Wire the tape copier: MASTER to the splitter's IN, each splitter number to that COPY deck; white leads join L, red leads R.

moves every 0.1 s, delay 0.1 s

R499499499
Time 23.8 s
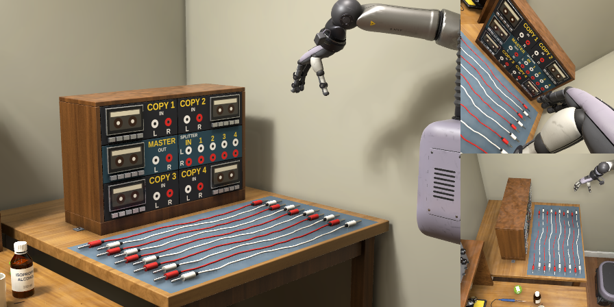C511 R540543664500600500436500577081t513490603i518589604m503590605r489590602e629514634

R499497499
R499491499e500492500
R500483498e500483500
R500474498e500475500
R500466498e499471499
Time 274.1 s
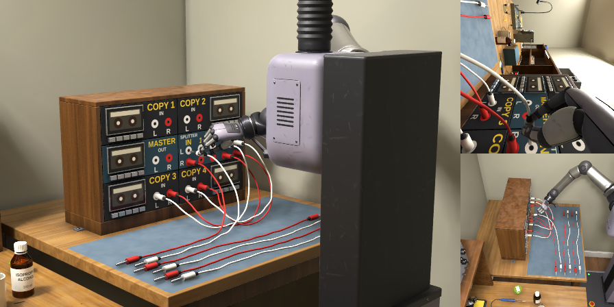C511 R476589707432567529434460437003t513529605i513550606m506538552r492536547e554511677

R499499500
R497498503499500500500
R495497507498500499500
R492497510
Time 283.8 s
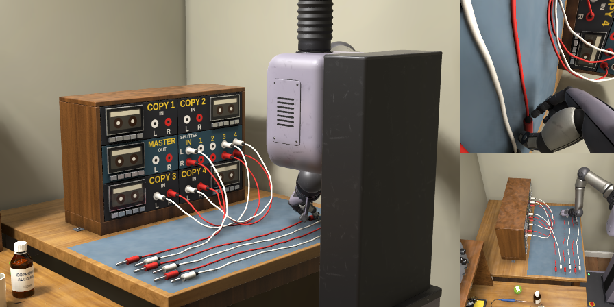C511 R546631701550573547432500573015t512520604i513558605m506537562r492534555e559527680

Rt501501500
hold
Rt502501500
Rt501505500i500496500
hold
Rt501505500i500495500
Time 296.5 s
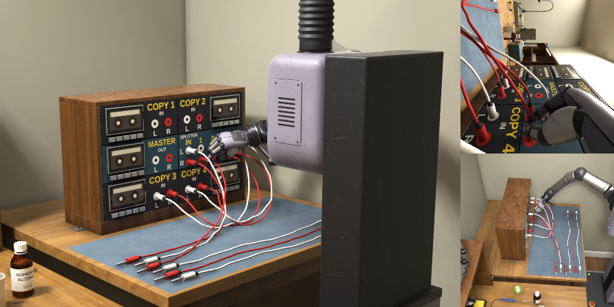C511 R480596719432567529434459437000t514531604i514547605m505537557r492534552e545521678

Rt499517494i502486494m500500498r500500498
R494499505t499518493i503485493m500500498r500500498
Rt499519492i503484493m500500498r500501498
Rm500501498
Rt499515495i502488495
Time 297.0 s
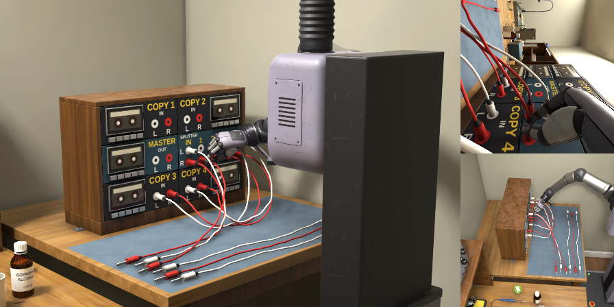C511 R479596720432567528434459437000t515531604i514545605m505537554r492534548e545522678

R497499502t499505499i500496499m500500501e504500501
R499499499t500499500i500501500r500499501
R500500498t500498500i500502500
R502499497t500497500i500503500
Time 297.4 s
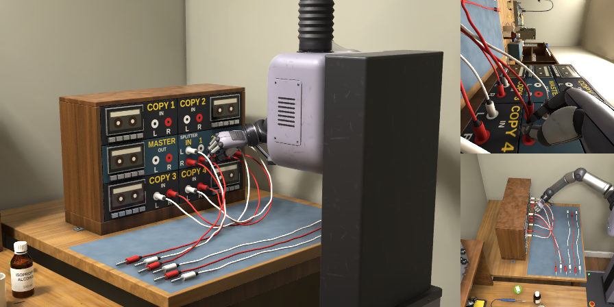C511 R479596720432567529434459437000t515529605i514546605m505537554r492534548e545522679

R509493494t500496500i499504500
R518486491500501500500t499491499i499511500m500500502r500500503
R532483486500507498500t498493499i499509500m500499506r500500504
R544486481500515496500t498496500r500500505
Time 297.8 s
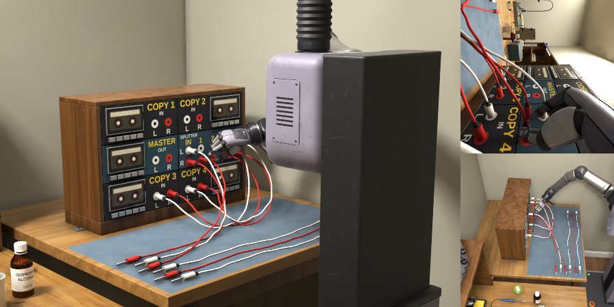C511 R482594718432567529433459438010t514523604i513554605m505537556r492534550e548519678

R552497478500525493500m500501503r500500504
R555507477500531491500m500500502
R555515477500535489500m500500502
R554519477499537488500
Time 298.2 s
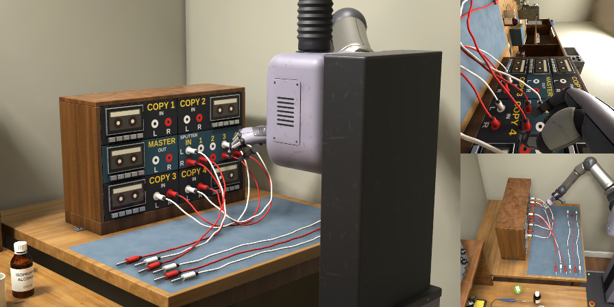C511 R499593713447571546416465458014t513520605i513558605m505537561r492534555e563507675

R553521477498537488500
R553522477498537488500m500500501
R554522479498538488500
R555522482499539487500
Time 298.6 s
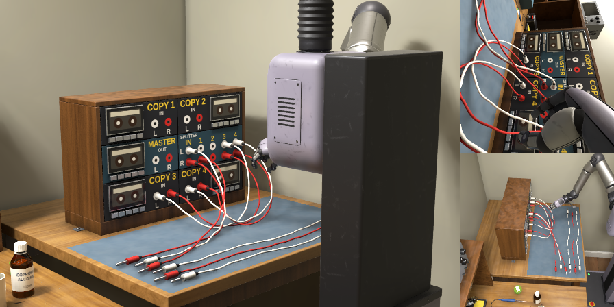C511 R517600707478577560403475496014t513520605i513558605m506537562r492534555e576503671

R556522484500539487500
R556521484500539486500
R556521484500539487500
R555522485500538487500
